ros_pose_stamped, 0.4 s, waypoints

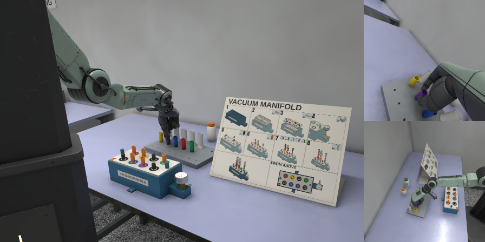R 510 -529 63, 6 -4 -100, 84 -54 7, 3, tips 19 40 148, 22 71 150, 8 52 85, -13 48 76. Base. Camera -722 -107 545, 88 -35 -31, -39 -92 -6
pose: {position: {x: 0.5100, y: -0.5287, z: 0.0626}, orientation: {x: 0.877, y: 0.479, z: 0.015, w: 0.032}}
gripper: {position: 0.0027}
thumb: {thumb_x: 0.0194, thumb_y: 0.0401, thumb_z: 0.1481}
index: {index_x: 0.0222, index_y: 0.0714, index_z: 0.1499}
middle: {middle_x: 0.0082, middle_y: 0.0525, middle_z: 0.0855}
ring: {ring_x: -0.0135, ring_y: 0.0480, ring_z: 0.0758}
base: {forward: 0.0000, left: 0.0000, turn_left: 0.000}

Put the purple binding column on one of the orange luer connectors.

pose: {position: {x: 0.5100, y: -0.5287, z: 0.0655}, orientation: {x: 0.877, y: 0.479, z: 0.015, w: 0.032}}
gripper: {position: 0.0000}
thumb: {thumb_x: 0.0214, thumb_y: 0.0565, thumb_z: 0.1432}
index: {index_x: 0.0239, index_y: 0.0558, index_z: 0.1448}
middle: {middle_x: 0.0082, middle_y: 0.0526, middle_z: 0.0786}
ring: {ring_x: -0.0135, ring_y: 0.0493, ring_z: 0.0707}
base: {forward: 0.0001, left: 0.0000, turn_left: 0.000}
